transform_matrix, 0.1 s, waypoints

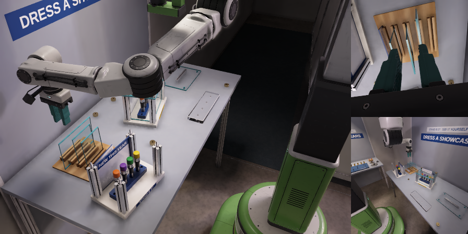R 738 369 248, -1 0 -100, 100 -1 -1, 28. Base. Camera 37 965 906, 32 -72 -61, -91 -42 1
matrix: 0.014 1.000 -0.006 0.738 1.000 -0.014 0.001 0.369 0.001 -0.006 -1.000 0.248; gripper: 0.028
base: 0.000 0.000 0.000

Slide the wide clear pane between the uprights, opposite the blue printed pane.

matrix: 0.001 1.000 0.001 0.761 1.000 -0.001 0.003 0.372 0.003 0.001 -1.000 0.254
